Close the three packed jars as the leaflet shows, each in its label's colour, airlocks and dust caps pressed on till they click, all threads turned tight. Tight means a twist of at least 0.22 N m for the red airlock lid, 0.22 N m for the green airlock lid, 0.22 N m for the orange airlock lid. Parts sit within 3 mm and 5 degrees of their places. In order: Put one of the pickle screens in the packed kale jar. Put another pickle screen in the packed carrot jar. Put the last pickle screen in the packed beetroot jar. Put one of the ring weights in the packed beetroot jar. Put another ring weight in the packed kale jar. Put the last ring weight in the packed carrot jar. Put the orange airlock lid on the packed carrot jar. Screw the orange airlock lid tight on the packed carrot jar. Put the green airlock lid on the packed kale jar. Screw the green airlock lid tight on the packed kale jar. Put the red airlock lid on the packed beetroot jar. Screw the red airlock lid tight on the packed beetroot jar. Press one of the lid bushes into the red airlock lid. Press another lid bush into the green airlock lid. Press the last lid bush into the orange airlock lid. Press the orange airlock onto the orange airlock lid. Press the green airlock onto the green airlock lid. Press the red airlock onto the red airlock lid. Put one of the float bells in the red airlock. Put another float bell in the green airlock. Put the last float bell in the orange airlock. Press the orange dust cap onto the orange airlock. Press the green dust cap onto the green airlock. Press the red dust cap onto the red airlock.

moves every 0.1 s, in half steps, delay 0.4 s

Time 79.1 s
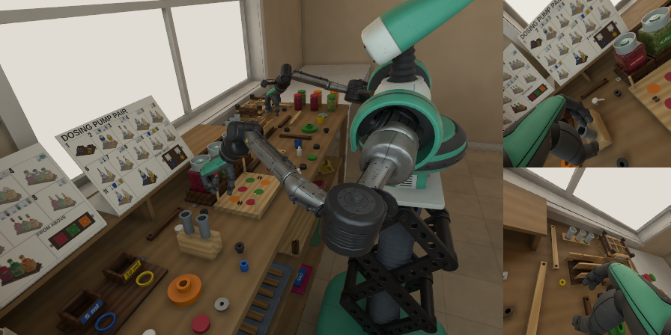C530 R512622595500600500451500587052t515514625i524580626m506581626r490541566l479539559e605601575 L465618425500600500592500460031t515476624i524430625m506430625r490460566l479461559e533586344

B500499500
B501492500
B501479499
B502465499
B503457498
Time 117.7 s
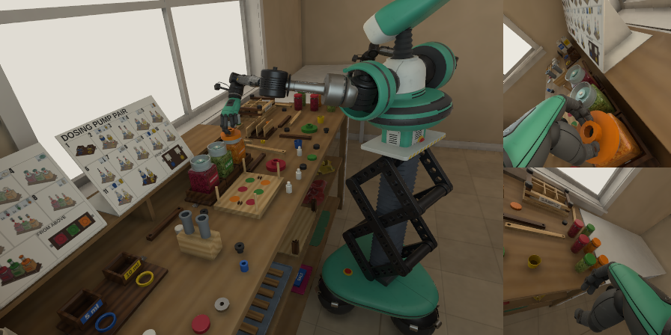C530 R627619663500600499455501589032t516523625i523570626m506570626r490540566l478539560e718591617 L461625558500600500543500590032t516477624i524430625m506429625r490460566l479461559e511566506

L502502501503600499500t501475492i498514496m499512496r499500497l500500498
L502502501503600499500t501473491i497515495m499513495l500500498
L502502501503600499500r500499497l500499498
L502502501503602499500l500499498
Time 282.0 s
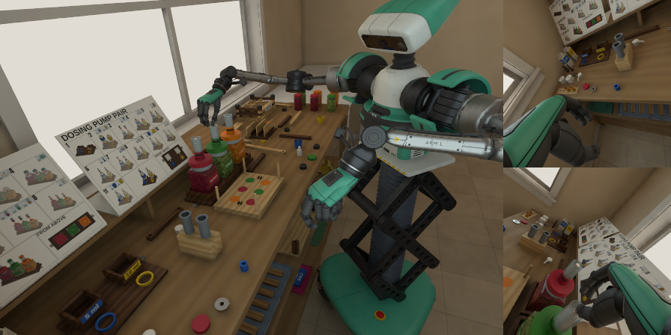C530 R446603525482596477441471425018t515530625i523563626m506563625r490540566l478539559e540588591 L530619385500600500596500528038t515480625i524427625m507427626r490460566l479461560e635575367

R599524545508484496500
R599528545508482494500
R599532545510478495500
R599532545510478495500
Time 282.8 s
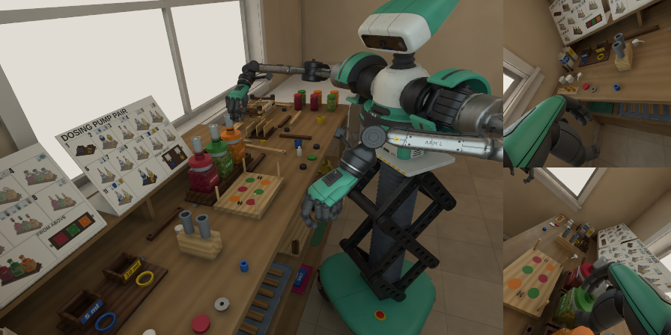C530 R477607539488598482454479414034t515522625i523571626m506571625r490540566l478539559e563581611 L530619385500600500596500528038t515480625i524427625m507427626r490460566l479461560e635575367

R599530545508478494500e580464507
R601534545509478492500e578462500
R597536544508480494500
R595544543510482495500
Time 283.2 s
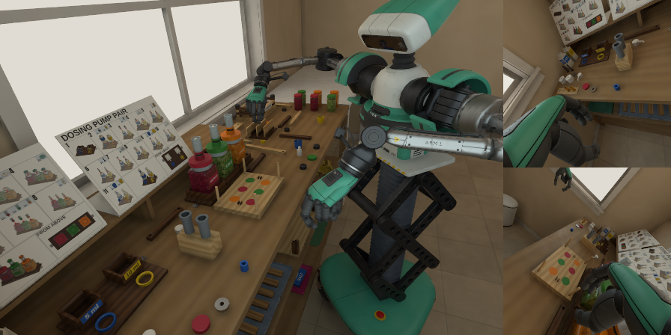C530 R498614549493599489468487406034t515522625i523571626m506571625r490540566l478539559e580570617 L530619385500600500596500528038t515480625i524427625m507427626r490460566l479461560e635575367

R592552540508482494500
R583564537508484496500
R568576530506488496500
R549582524
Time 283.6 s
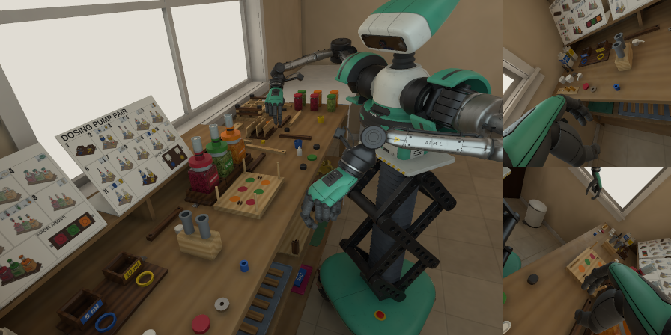C530 R518621558497600494482494402034t515522625i523571626m506571625r490540566l478539559e597562617 L530619385500600500596500528038t515480625i524427625m507427626r490460566l479461560e635575367

R531578516501496498500
R514566509
R506548502
R502524501
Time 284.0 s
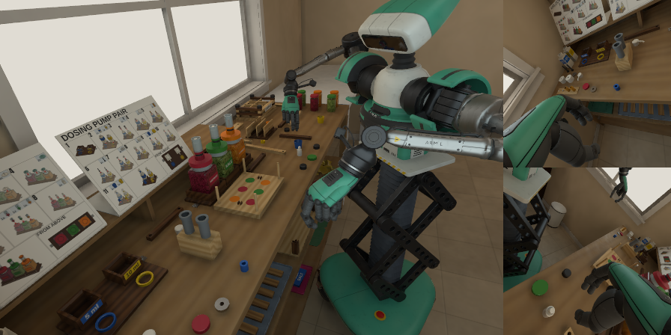C530 R536634566499600499492499400034t515522625i523571626m506571625r490540566l478539559e609558615 L530619385500600500596500528038t515480625i524427625m507427626r490460566l479461560e635575367

R502506501502500501500
hold
hold
hold
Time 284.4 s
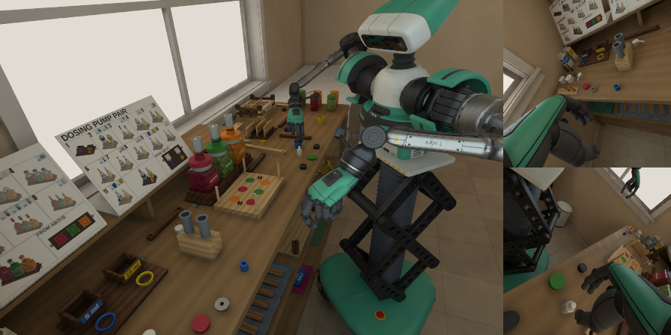C530 R540648568500600499494499400034t515522625i523571626m506571625r490540566l478539559e607560616 L530619385500600500596500528038t515480625i524427625m507427626r490460566l479461560e635575367

R496512501t500503500i500497500m500498500
R494528500t500507500i500494500m500495500
R494538500i500494500m500495500
R497540501t500506500i500494500m500495500
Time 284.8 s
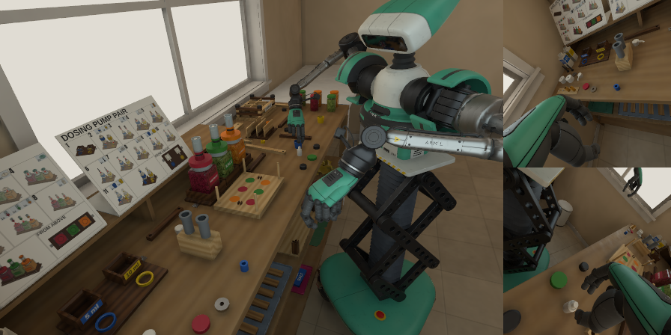C530 R540649568500600500494500400034t515522625i523571626m506571625r490540566l478539559e607560616 L530619385500600500596500528038t515480625i524427625m507427626r490460566l479461560e635575367

R499534502500500500500t500506500i500494500m500495500
R500524500t500506500i500494500m500495500
R500512500t500506500i500493500m500495500
Rt500506500i500493500m500495500
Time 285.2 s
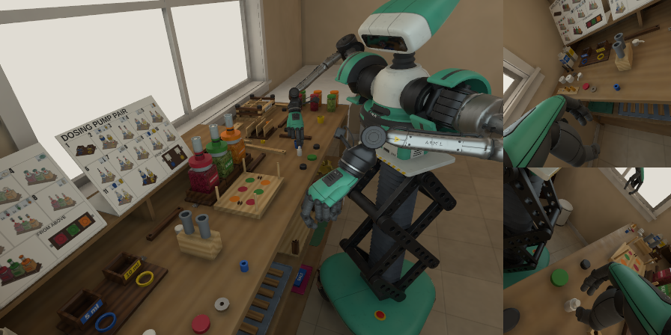C530 R539654568500600500494500400024t515528625i523566626m506567625r490540566l478539559e604561617 L530619385500600500596500528038t515480625i524427625m507427626r490460566l479461560e635575367

Rt500506500i500493500m500495500
Rt500503499i500496499m500495499
Rt500501499i500499499m500494500
Rt501508498i499495498m500498499
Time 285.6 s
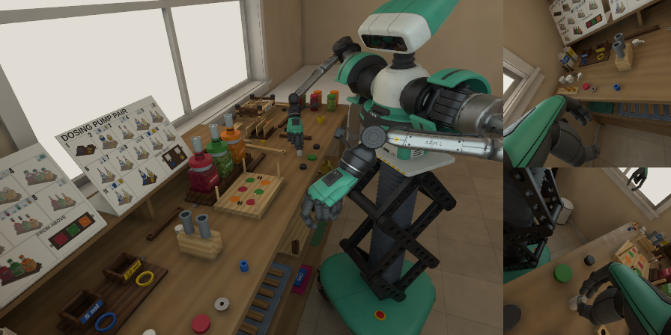C530 R539659568500600500494500400011t515534625i523559626m506561625r490540566l478539559e601563617 L530619385500600500596500528038t515480625i524427625m507427626r490460566l479461560e635575367

Rt502513496i499494498m500498498r500500497l501501498
Rt501511498i499495499m500500499
R500496500m499498499r500500497l501500497
R500480500500502500500t501507498m499496498r500500497l500500498
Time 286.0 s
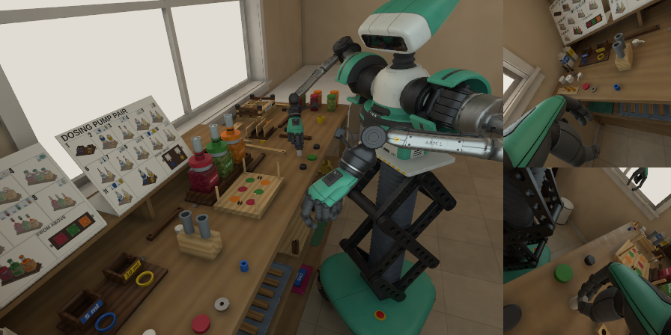C530 R539659568500600500494500400005t514535625i524555626m507556626r490540566l478539559e601563617 L530619385500600500596500528038t515480625i524427625m507427626r490460566l479461560e635575367

R500460500500504500500i499494498l500500498
R500434500500508500500
R498412499500512500500t502508498r500501498l500501498
R492400499500516500500
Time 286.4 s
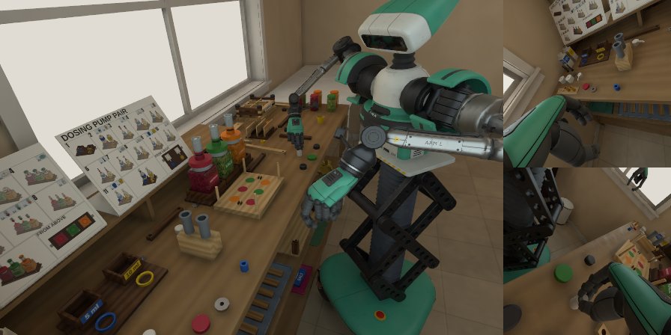C530 R539659568500600500494500400003t514538625i524555626m507558626r490540563l479539557e601563617 L530619385500600500596500528038t515480625i524427625m507427626r490460566l479461560e635575367

R485394500498520499500t502509497
R473396500498524499500t502510497m500496498r500501498l500501499
R458400501500526500500
R442406502500528500500i498495498m500495498l500500499
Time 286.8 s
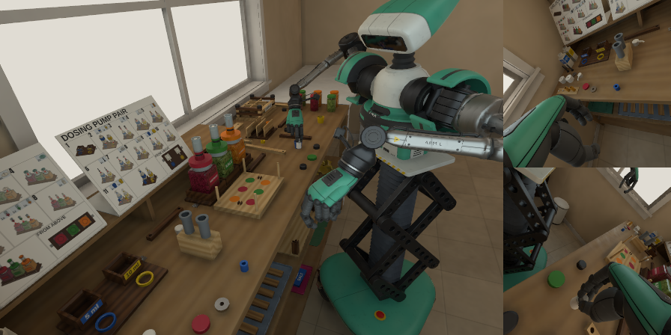C530 R539646568500600500488500401003t514538625i525554626m506557625r490540561l479540555e608559615 L530619385500600500596500528038t515480625i524427625m507427626r490460566l479461560e635575367

R432414501498528499500r500501499
R420424501498528499500e452486506
R411434503500530500500e439486506
R405442501500530500500
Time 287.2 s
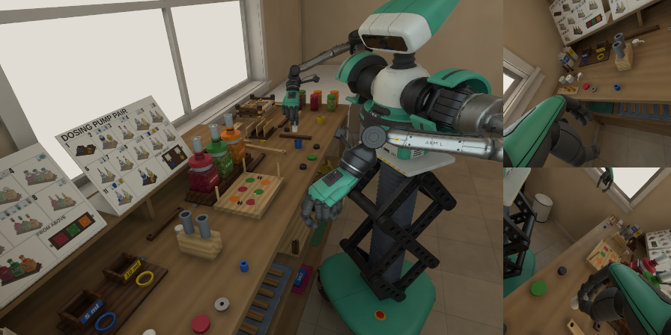C530 R534625568500600500473500404002t514539625i525554626m506558625r490541559l478541553e615555613 L530619385500600500596500528038t515480625i524427625m507427626r490460566l479461560e635575367

R401448500499528502500
R398452497499528502500
R397456492499526502500
R401462487501524503500
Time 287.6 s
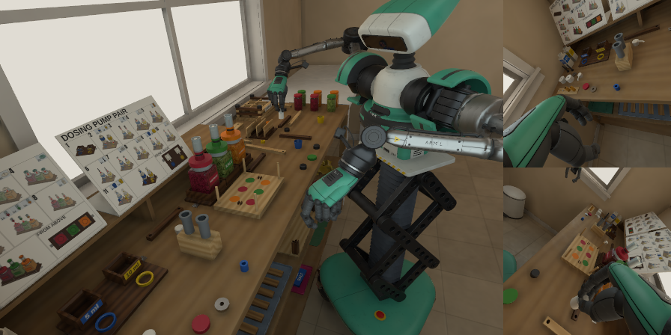C530 R515607569501600500451500413002t514538625i524554626m506557625r490542558l478541553e602553614 L530619385500600500596500528038t515480625i524427625m507427626r490460566l479461560e635575367

R406468480501520503500
R425476480501514503500e391624494
R446488491499512502500e399656480
R459492495499510502500e416628467
